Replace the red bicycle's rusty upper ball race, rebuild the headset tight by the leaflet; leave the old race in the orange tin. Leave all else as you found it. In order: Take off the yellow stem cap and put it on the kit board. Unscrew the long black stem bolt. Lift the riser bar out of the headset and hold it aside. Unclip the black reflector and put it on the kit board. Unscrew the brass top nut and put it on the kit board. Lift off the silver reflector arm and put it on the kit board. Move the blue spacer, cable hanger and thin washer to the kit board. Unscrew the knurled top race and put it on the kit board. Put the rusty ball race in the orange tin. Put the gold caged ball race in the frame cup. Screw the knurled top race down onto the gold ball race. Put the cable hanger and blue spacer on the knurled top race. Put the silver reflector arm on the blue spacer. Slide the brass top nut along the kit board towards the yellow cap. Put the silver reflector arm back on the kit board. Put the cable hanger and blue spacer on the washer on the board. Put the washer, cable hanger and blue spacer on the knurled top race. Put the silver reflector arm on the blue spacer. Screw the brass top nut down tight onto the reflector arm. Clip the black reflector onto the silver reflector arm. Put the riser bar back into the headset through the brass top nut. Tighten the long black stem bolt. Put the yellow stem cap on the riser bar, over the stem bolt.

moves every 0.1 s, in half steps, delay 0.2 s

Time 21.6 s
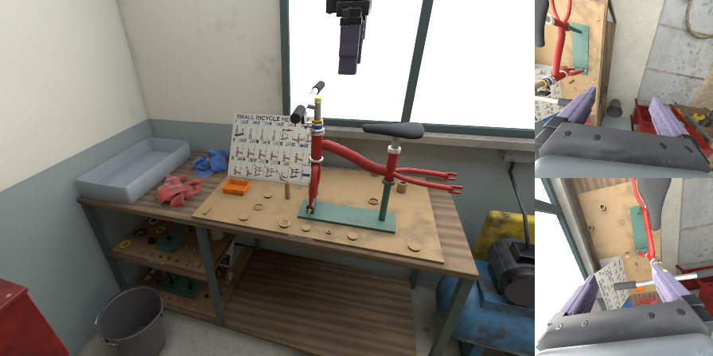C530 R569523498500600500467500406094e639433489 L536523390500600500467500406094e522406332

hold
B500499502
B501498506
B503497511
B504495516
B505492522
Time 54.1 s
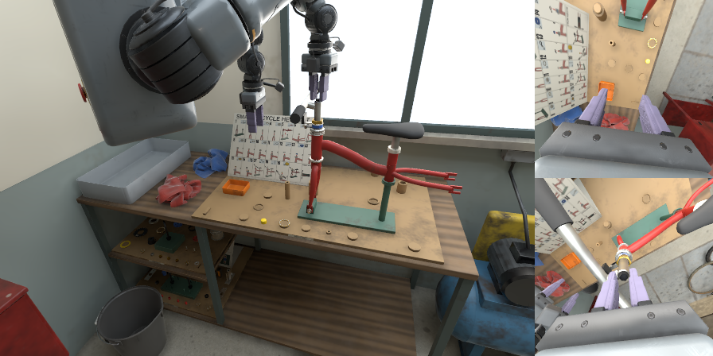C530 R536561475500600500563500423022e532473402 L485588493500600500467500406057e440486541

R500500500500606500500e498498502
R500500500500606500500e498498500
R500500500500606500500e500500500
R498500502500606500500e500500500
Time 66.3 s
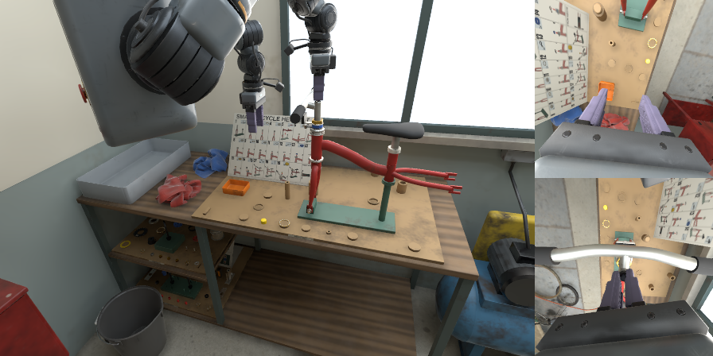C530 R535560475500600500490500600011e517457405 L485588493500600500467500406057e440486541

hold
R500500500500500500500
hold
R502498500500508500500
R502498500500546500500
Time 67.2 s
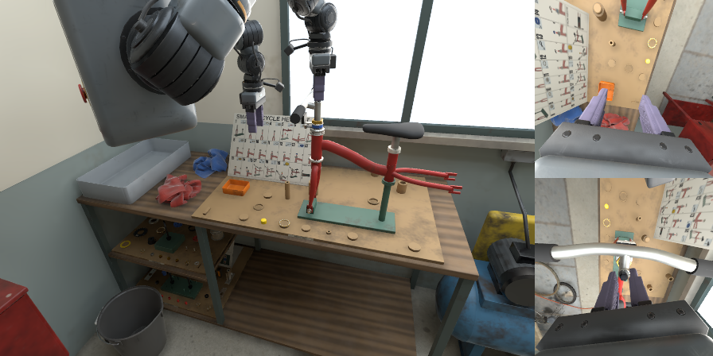C530 R536560475500600500524500597022e520460404 L485588493500600500467500406057e440486541

R500500500500606500500
R500500500500606500500
R500500500500606500500
R500500500500604500500
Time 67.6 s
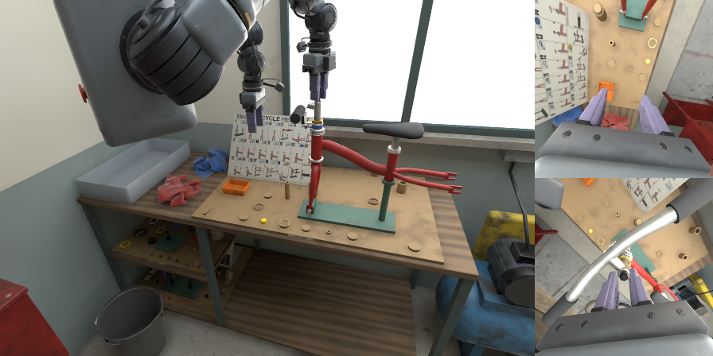C530 R536560475500600500587500550022e526466403 L485588493500600500467500406057e440486541

R500500500500604500500
R500500500500606500500
R500500500500606500500e512518501
R500500500500606500500e502504502
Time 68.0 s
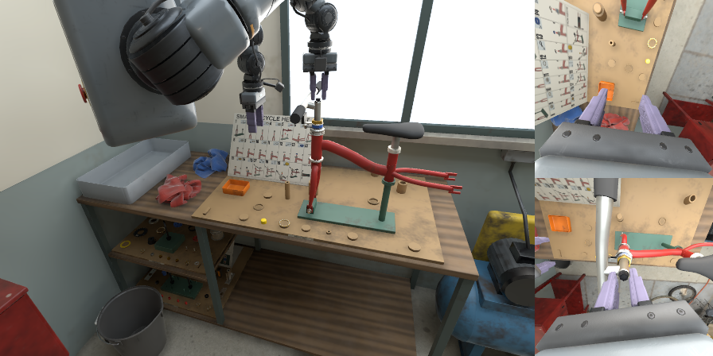C530 R536560475500600500596500472022e531472402 L485588493500600500467500406057e440486541

R500500502500606500500e498498502
R498502500500606500500e500500502
R498500500500606500500e498498500
R500500500500606500500e500500500
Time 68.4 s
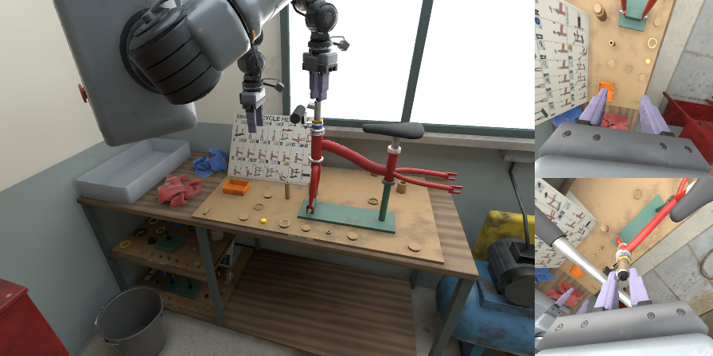C530 R536560475500600500546500411022e531472402 L485588493500600500467500406057e440486541

R500500500500606500500e500500500
R500500500500606500500e498496500
R500500500500606500500e500500500
R500500500500606500500e498498500
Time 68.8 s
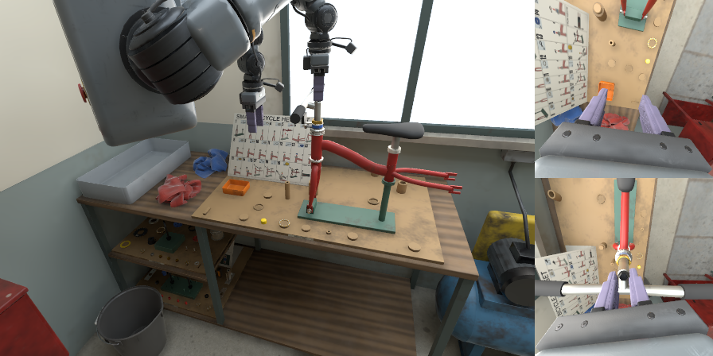C530 R536560475500600500468500405022e531472402 L485588493500600500467500406057e440486541

R500500500500606500500
R500500500500606500500e502502500
R500500500500606500500e500498500
R500500500500606500500e498498500
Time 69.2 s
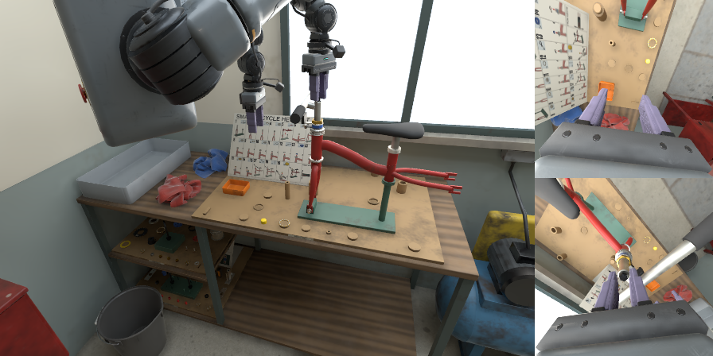C530 R535560475500600500410500457022e531473402 L485588493500600500467500406057e440486541

R500500500500598500500e500502500
R500500500500560500500
R500500500500522500500
hold
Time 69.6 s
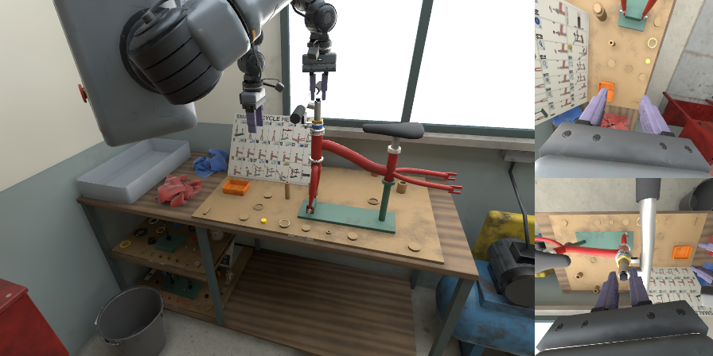C530 R536560475501600500404501529022e531473403 L485588493500600500467500406057e440486541

R500500500500500500478
hold
hold
hold
hold
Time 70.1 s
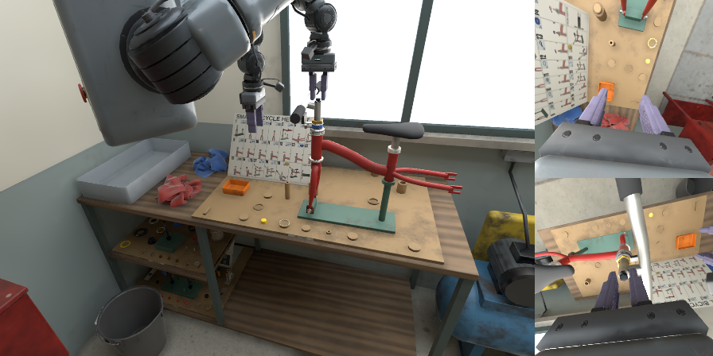C530 R536560475501600500406501533022e531473403 L485588493500600500467500406057e440486541

hold
hold
hold
R500500500500484500500e494490498
R500500500500464500500
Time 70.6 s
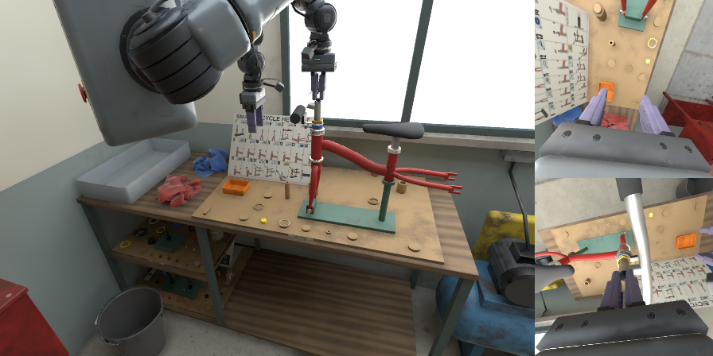C530 R536560475501600500406501533011e531473403 L485588493500600500467500406057e440486541

R500500500500436500500
R500500500500410500500
R500500500500398500500e482472501
R500500500500398500500
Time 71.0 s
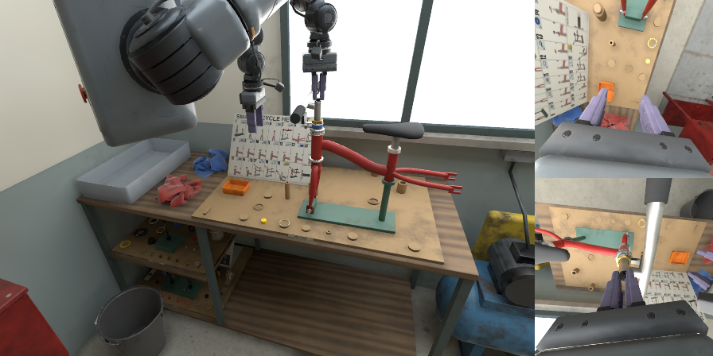C530 R536560475501600500401501487011e529470403 L485588493500600500467500406057e440486541

R500500500500398500500
R500500500500396500500e476474505
R498500500500396500500
R498500500500398500500
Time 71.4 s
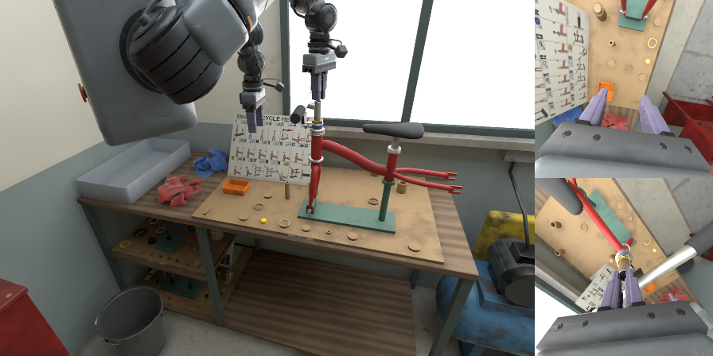C530 R536560475500600500439500421011e525464403 L485588493500600500467500406057e440486541

R498500500498398498500
R498500500500398498500e488490503
R500500500500396500500e500500500
R498500500500396500500e504504500
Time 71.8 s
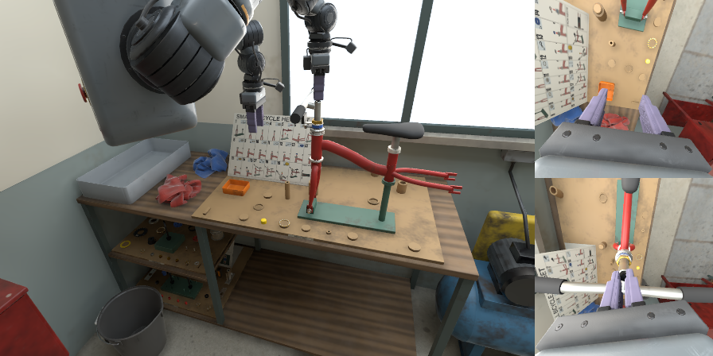C530 R536560475501600500512500401011e521460404 L485588493500600500467500406057e440486541

R498500500500398500500
R498500500498398500500e496498502
R498500500498398500500e502502500
R500500500500396500500e504502498
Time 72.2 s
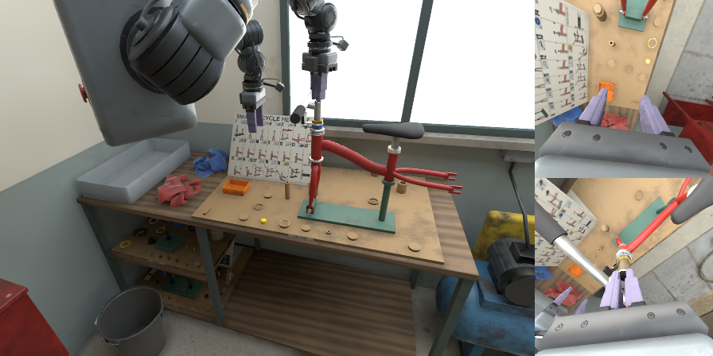C530 R536560475501600500579499438011e520460404 L485588493500600500467500406057e440486541

R500500500500396500500e500500498
R500498500498398500500e500500500
R500498500498398500500e502502500
R500498500500398500500
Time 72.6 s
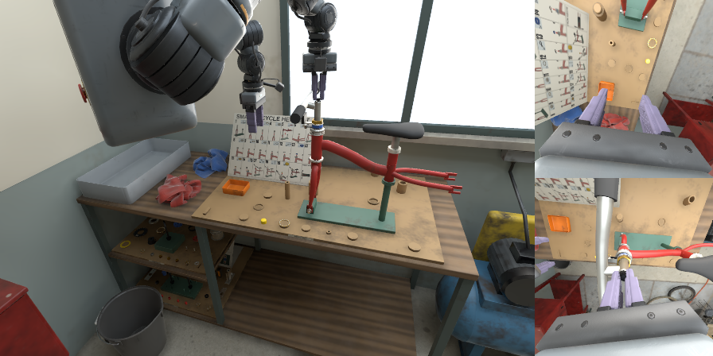C530 R536560475501600500599499512011e520460404 L485588493500600500467500406057e440486541

R500498500500396500500e494496500
R500498500498396500500e502502500
R500498500500398500500e504502500
R500498500500398500500e496496500
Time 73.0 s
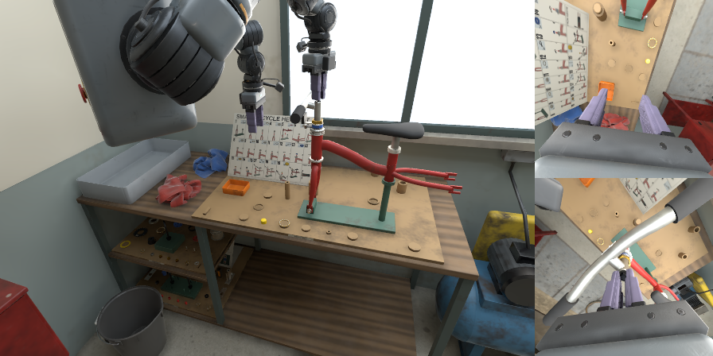C530 R536560475501600500562500579011e520460404 L485588493500600500467500406057e440486541

R500498500498396500500
R500498500498404500511
R500498500500440500500
hold
